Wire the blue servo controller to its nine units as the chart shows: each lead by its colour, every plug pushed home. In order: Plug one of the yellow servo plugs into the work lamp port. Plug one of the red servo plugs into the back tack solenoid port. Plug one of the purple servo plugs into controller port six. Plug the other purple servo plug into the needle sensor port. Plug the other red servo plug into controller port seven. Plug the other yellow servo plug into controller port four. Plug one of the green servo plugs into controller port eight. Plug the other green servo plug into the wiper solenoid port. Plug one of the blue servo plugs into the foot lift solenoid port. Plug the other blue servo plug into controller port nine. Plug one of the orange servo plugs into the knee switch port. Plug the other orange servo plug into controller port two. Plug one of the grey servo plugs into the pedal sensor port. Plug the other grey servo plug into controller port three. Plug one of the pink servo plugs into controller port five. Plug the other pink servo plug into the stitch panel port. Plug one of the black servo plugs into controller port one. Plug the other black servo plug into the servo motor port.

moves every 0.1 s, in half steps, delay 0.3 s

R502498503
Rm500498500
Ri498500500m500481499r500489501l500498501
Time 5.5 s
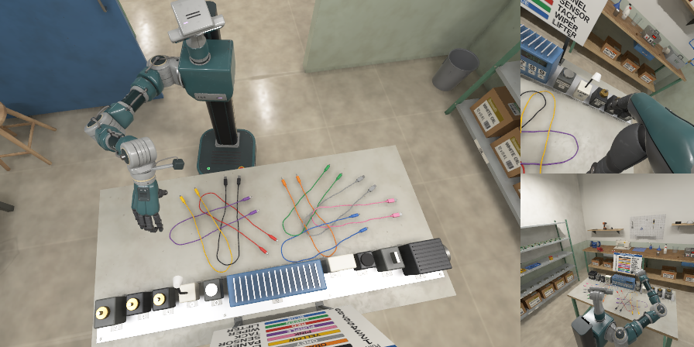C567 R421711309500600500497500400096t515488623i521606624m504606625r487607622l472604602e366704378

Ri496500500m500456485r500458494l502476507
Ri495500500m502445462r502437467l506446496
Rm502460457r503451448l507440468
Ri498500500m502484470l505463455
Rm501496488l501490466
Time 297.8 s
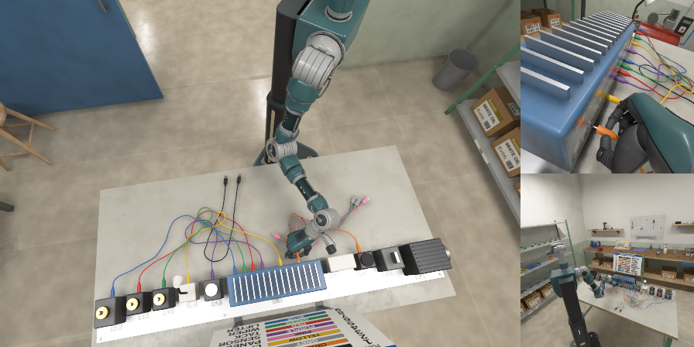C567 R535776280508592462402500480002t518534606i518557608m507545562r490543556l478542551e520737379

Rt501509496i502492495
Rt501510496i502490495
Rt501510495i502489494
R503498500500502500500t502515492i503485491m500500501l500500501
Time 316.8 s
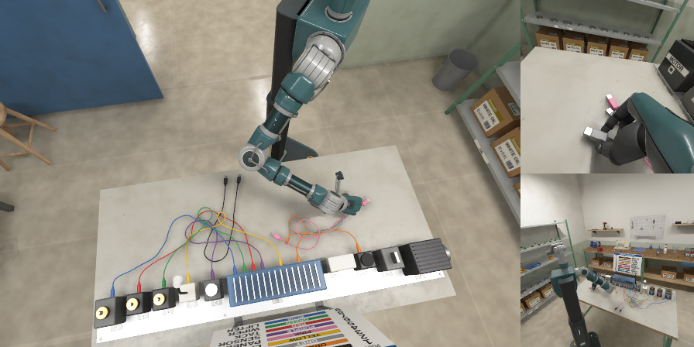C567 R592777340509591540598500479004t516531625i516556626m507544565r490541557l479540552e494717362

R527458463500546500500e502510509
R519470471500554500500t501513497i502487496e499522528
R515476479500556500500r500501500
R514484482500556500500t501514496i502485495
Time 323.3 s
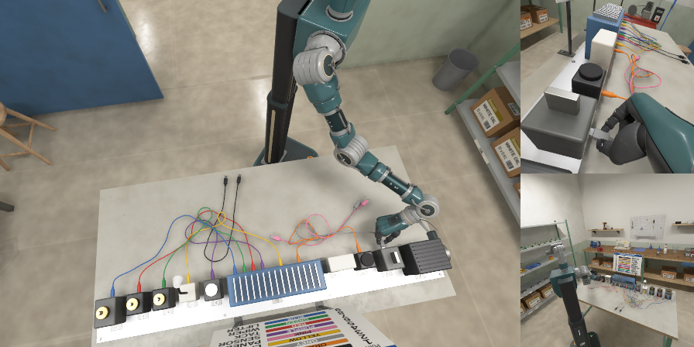C567 R618771294501592460400500499003t514533624i516557626m507545562r490543556l478542551e582721368

R499498478
R499498478t508537481
hold
hold
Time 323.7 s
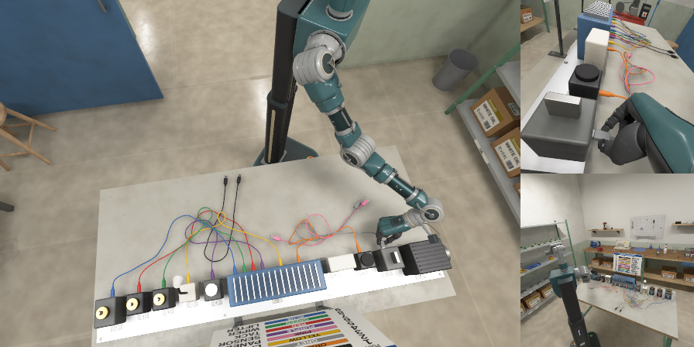C567 R619771293497592460400500507003t512534624i516557626m507545562r490543556l478542551e586717366

hold
hold
R498500494
R496500498t513535483
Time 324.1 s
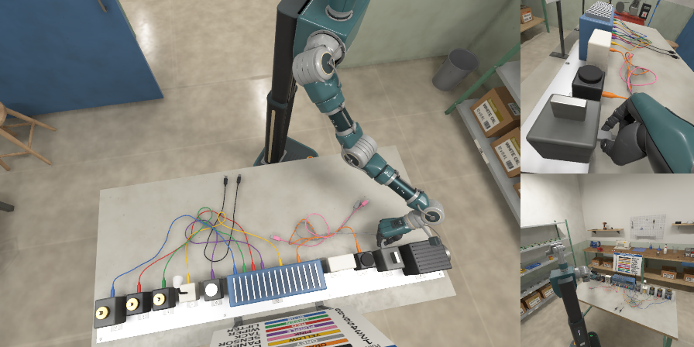C567 R619771291497592460400500507001t508536623i516559626m507545562r490543556l478542551e586715364

R495502504
R495502506500500500500t510527489i507468485
Rt503510497i502489496
Rt499500499i500501500
Rt499500499i500502500
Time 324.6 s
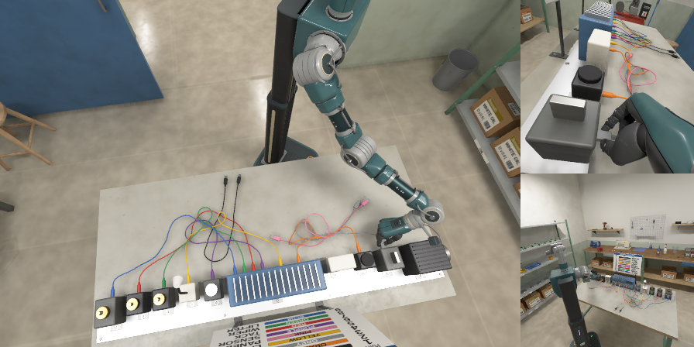C567 R618771292498591460400501507001t509535623i516558626m507545562r490543556l478542551e586716365

Rt499500500i499502500
Rt500499500i500502500
Rt501496500i499507499m500500502r500499501l500499501
Rt504495500i499505499r500500503
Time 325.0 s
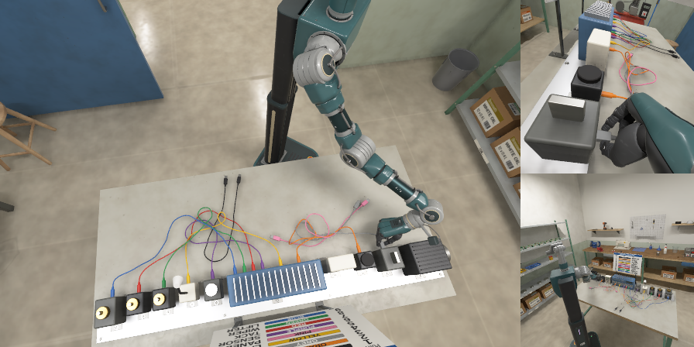C567 R618771292498592460400501507005t508533623i516560626m507545562r490543556l478542551e586717365

Rt506496501i499503499m500499507r500499504l501498505
Rt505500501m500499504r500497505l501499504
R499494506i500499500m499499507r500498506
R498478514m499500505l500500502
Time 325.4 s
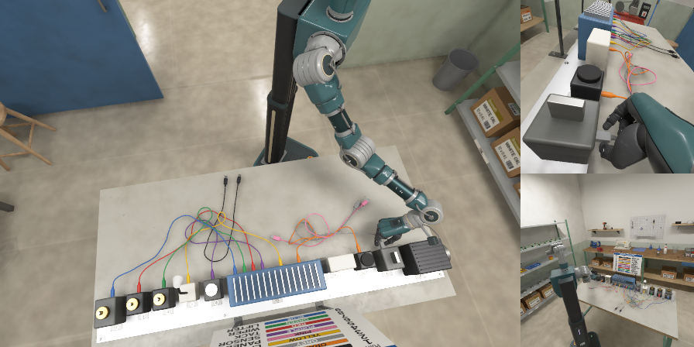C567 R618772292497592460400500507011t510529623i515565626m507545564r490542557l478541552e585717366

R497460522500498500500t501499500i500501500m499500505r500501503
R507452527500488500500m500500502r500500502l500500502
R521456525498474501500t500497500i500502500m500500502
R532468506498456501500t500498500m500500501l500500502e476520505
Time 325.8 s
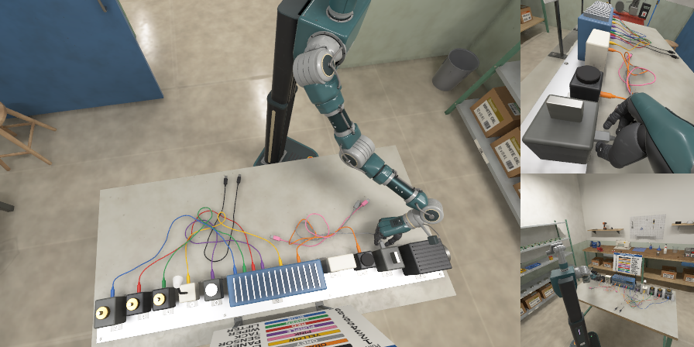C567 R618770293497592460400500507011t514529624i515565625m506543571r490540564l478540556e585718367

R529480489500444500500
R504488495500442500500
R478490517499444498500l501500501
R455490536499450498500
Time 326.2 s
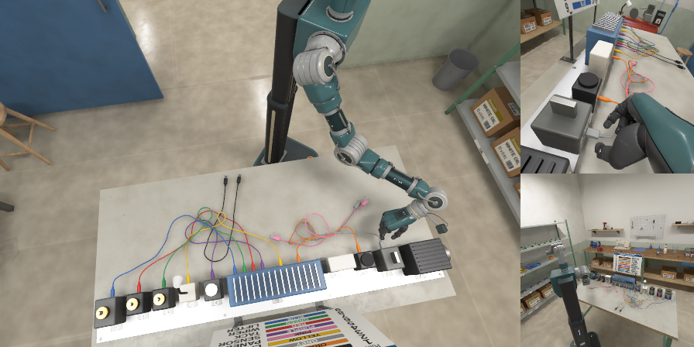C567 R622762297504592460401500489014t515526624i515567625m506543574r490540566l478540558e581723370

R447490542497458500500
R453492540498468501500
R462494533500478500500
R479496518500488500500
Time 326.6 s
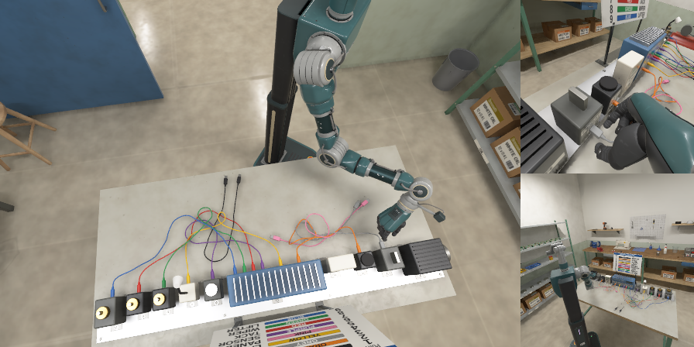C567 R620759298520592465412501452015t515526624i515568625m506543574r490540566l479539559e565733373

hold
hold
hold
hold
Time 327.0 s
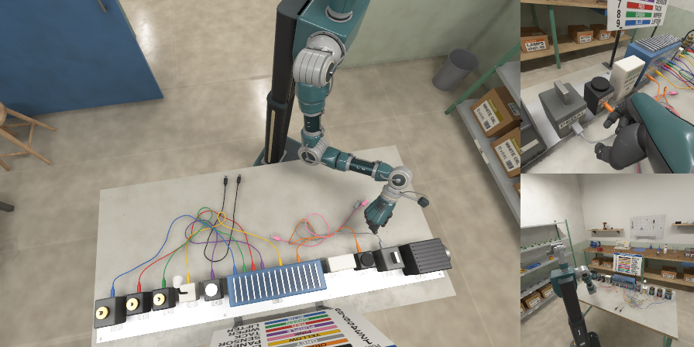C567 R612758305526591469422500437015t515526624i515568625m506543574r490540566l479539560e551738378

R498498504
B496503500
B487512499
B477522498
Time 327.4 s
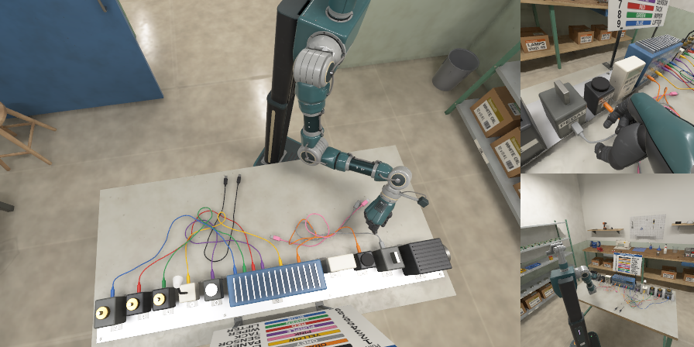C567 R612758305525592469422500437015t515526624i515568625m506543574r490540566l479539560e551738378

B471529498
B473527498
B482518499
hold
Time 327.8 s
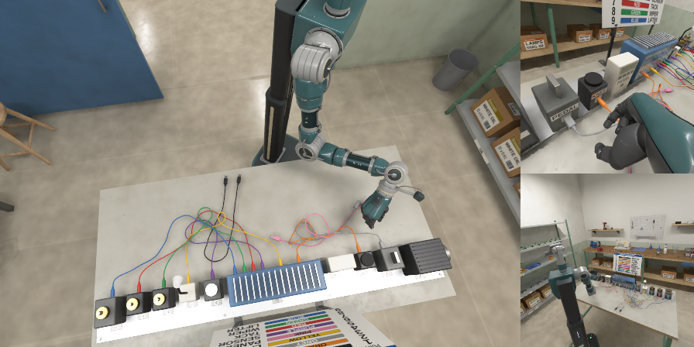C567 R609758312525592469422500437015t515526624i515568625m506543574r490540566l479539560e549738384

hold
hold
hold
hold
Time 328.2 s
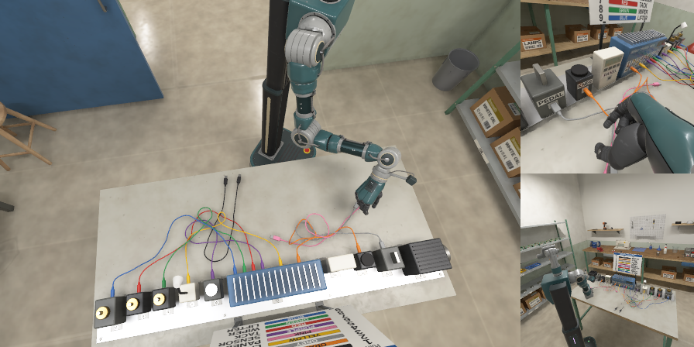C567 R606758322525591468422500437015t515526624i515568625m506543574r490540566l479539560e546738395

hold
hold
hold
hold
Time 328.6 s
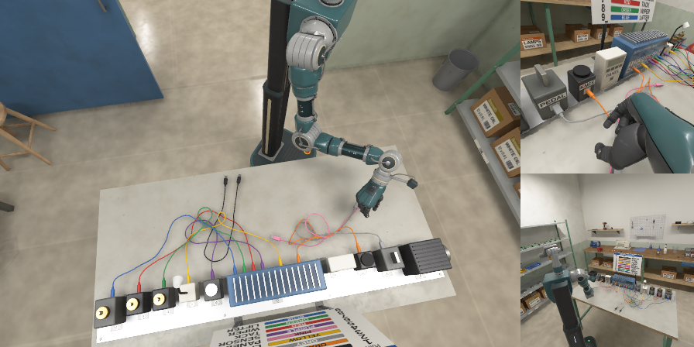C567 R607758321525592469422500437015t515526624i515568625m506543574r490540566l479539560e546738394

hold
R497500502506492498500
R494502505512480496500
R491504504519470496500
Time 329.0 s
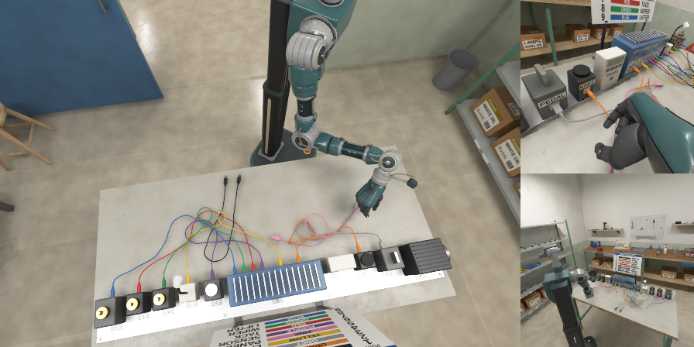C567 R607758321525592469422500437015t515526624i515568625m506543574r490540566l479539560e546738394

R490506503525460497500
R490508503528450497500
R489510506529444499500
R490510507526440501500e453486463
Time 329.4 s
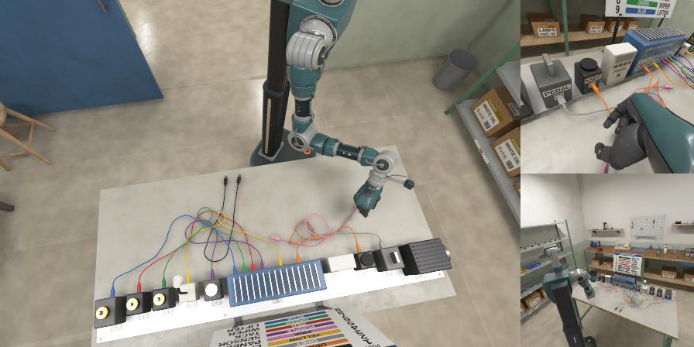C567 R606759322531593483433509426015t515526624i515568625m506543574r490540566l479539560e542738393

R490512507522438503500
R489514508516436505500
R491512512510436503500
R491512514502436499500
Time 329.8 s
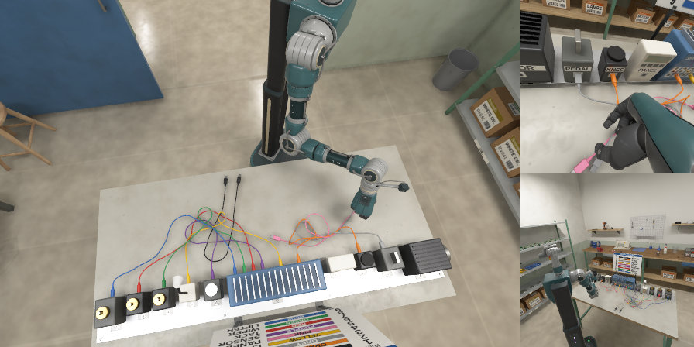C567 R604762324531594514467525409015t515526624i515568625m506543574r490540566l479539560e534736388

R491512514496438495500
R489512516490440490500
R489512516485442484500
R488512517485446479500
